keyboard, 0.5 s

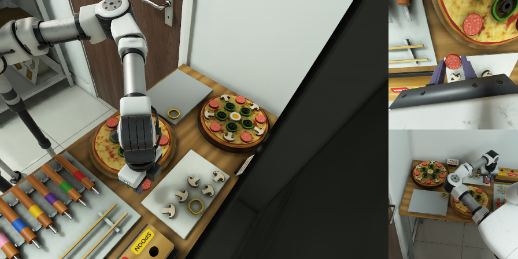R -69 605 278, 0 100 0, 46 0 89, 38. Base. Camera 674, 9 79 61, 99 -11 0

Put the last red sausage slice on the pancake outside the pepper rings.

> a87 r4 w74 q20 x1
